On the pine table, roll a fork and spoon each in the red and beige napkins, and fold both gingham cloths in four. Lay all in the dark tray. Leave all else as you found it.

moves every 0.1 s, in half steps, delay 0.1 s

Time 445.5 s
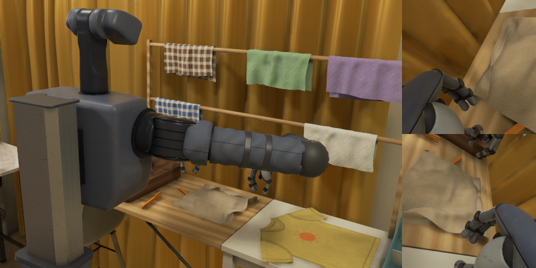C517 R558646569500600500441500581032t515523624i524570625m506570625r490540566l479539559e569582474 L495651623500600500407500464028t515475625i523432626m506432626r490460566l479460560e393590609

L491516492500494500500
L485526486500490500500
L483532484500488500500
L485536486500490500500
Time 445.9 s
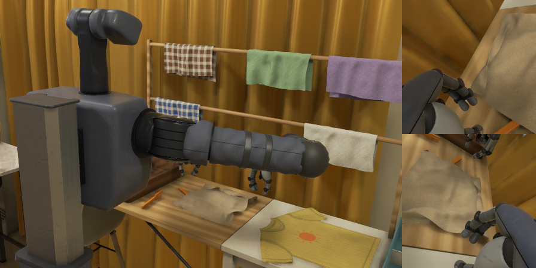C517 R558646569500600500441500581032t515523624i524570625m506570625r490540566l479539559e569582474 L493654621500600500409500460028t515475625i523432626m506432626r490460566l479460560e392591608

L488536487500492500500
L491536490
L494534493500498500500
L494534495500498500500
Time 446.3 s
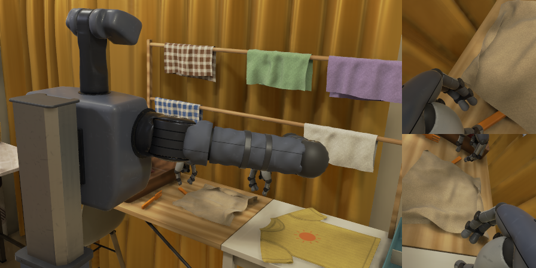C517 R558646569500600500441500581032t515523624i524570625m506570625r490540566l479539559e569582474 L491662618500600500411500454028t515475625i523432626m506432626r490460566l479460560e390597607

L497532497500498500500e505512496
L497526497
L499516498
L500508500
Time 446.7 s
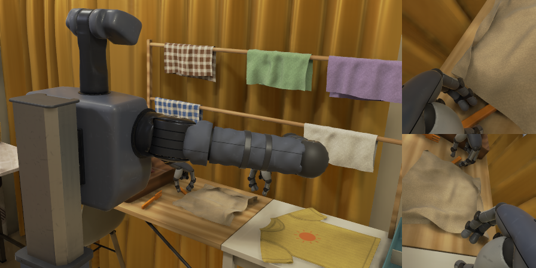C517 R558646569500600500441500581032t515523624i524570625m506570625r490540566l479539559e569582474 L490669618500600500412500453028t515475625i523432626m506432626r490460566l479460560e390600606

L500502500
Lt500495500i500504500m500504500
Lt501493499i500504499m500504499r500500499
Lt501487497i500508498m500507498r500500497l500500498
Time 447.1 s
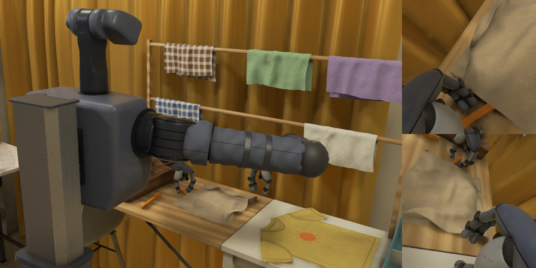C517 R558646569500600500441500581032t515523624i524570625m506570625r490540566l479539559e569582474 L490670617500600500412500453025t515473625i523433626m506433626r490460566l479460560e390600606

Lt502482494i499510497m500509496
Lt501486495m500507497r500500497l501500497
Lt500494498i499504499m500503499r500500497
Lm500503499r500500497l501500498
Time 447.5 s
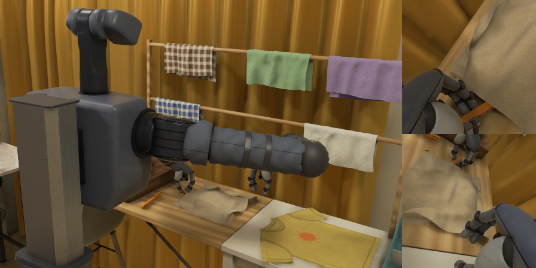C517 R558646569500600500441500581032t515523624i524570625m506570625r490540566l479539559e569582474 L490670617500600500412500453010t516464622i523439624m506438624r490460563l479460557e390600606

Lt501491497i499506498m500505498r500500497l500500498
Lt501490497r500500497l500500498
Lt501489497m499506498l500500498
Lr500499497l500499498
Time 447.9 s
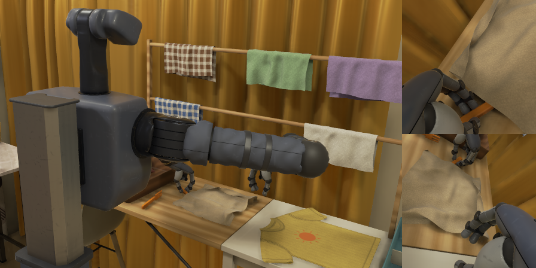C517 R558646569500600500441500581032t515523624i524570625m506570625r490540566l479539559e569582474 L490670618500600500412500453010t516464623i523439624m506439624r490460560l479460554e390600606

Li500507498l500499498
Lt501489496m500506498l500499498
hold
Lt501488496r500499499l500499499
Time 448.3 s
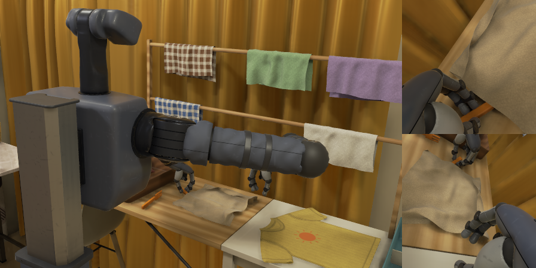C517 R558646569500600500441500581032t515523624i524570625m506570625r490540566l479539559e569582474 L490670618500600500412500453010t516464623i524440624m506439624r490459557l478459552e390600606

hold
hold
L497500505r499498499
L494500508500504500500
L491498513500508500500
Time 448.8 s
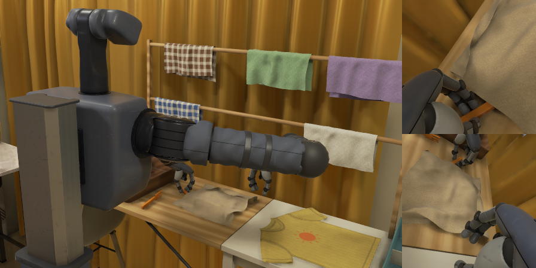C517 R558646569500600500441500581032t515523624i524570625m506570625r490540566l479539559e569582474 L489670618500600500411500453010t516464623i524440624m506439624r490458556l478458551e390600606

L489498518500512500500
L489500520500514500500
L491500519500514500500
L493498517500514500500
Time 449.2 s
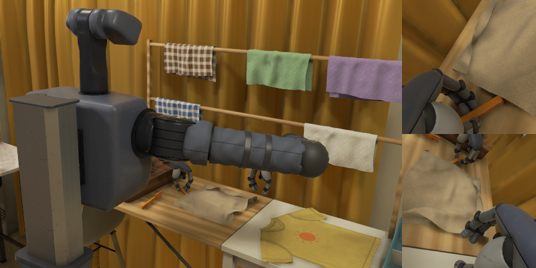C517 R558646569500600500441500581032t515523624i524570625m506570625r490540566l479539559e569582474 L487670622500600500407500462010t516464623i524440624m506439624r490457556l478458551e388598607

L494498514500516500500
L496498514500520500500
L496498514500522500500
L497500511499524498500
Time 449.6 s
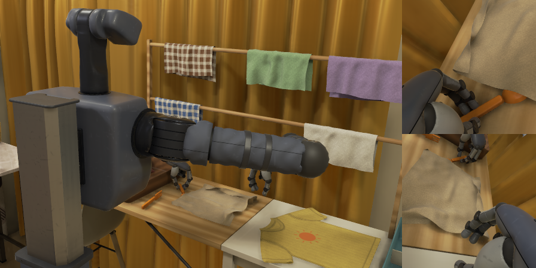C517 R558646569500600500441500581032t515523624i524570625m506570625r490540566l479539559e569582474 L486669625499600500403500475010t516464623i524440624m506439624r490457556l478458551e388596607

L497500511499526498500
L497500511500526500500
L499498511500524500500
L502498512500526500500
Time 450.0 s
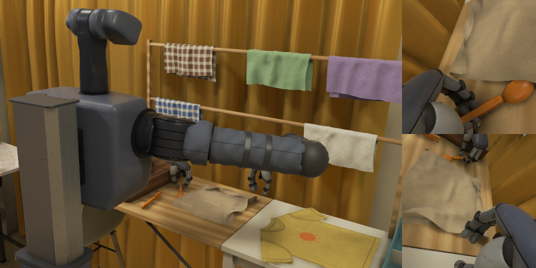C517 R558646569500600500441500581032t515523624i524570625m506570625r490540566l479539559e569582474 L486669628500600500400500494010t516464623i524440624m506439624r490457556l478458551e389597607

L502498512500528500500
L503498511500528500500
L503498511500526500500e524502497
L502496508500520500500
